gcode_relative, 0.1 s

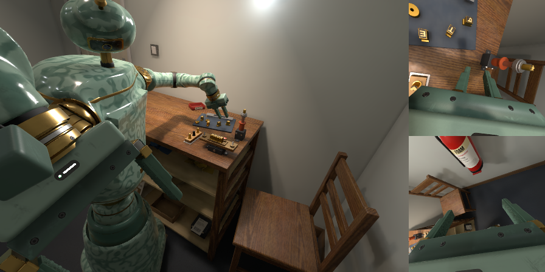R 327 -454 327, 58 -4 -81, -44 -85 -27, 110. L 493 352 130, 48 13 -87, 83 -40 39, 30. Base. Camera 390 -574 532, 1 86 -50, 100 3 6

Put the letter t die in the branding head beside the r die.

T2 G91 G1 X-0.5 Y12.8 Z-4.9 A-3.4 B2.1 C7.1 S30.4
